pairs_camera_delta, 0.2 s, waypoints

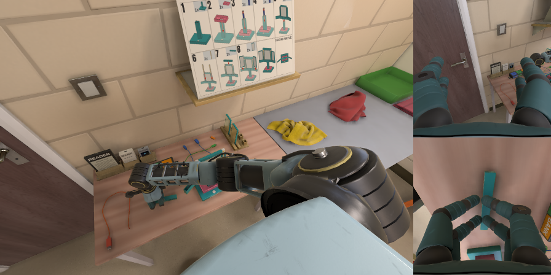R -209 267 731, 3 64 77, -29 -73 62, 1, tips 19 -11 129, 19 6 128, -19 7 128, -19 -7 128. L -509 287 147, -11 -71 70, 98 3 19, 112, tips 19 66 131, 19 -66 131, -19 -66 131, -19 66 131. Base. Head -39 50. Camera 776, 0 -65 -76

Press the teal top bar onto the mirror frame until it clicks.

R: position x=+0 y=+0 z=+0 grip=-1 thumb thumb_x=+0 thumb_y=+12 thumb_z=-6 index index_x=+0 index_y=-17 index_z=-9 middle middle_x=+0 middle_y=-18 middle_z=-10 ring ring_x=+0 ring_y=+19 ring_z=-10 | L: position x=+0 y=+0 z=+0 | base forward=+0 left=+0 turn_left=+0.0
